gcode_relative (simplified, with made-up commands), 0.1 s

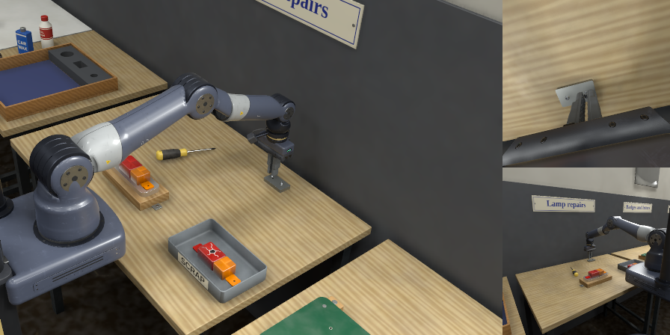R 732 1 42, 0 0 -100, -2 100 0, 8. Base. Camera -383 -1091 1136, 56 60 -57, 76 -64 8

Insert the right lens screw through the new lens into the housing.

G91 G1 X-12.9 Y4.7 Z8.6 A0.0 B0.0 C6.9 S0.4
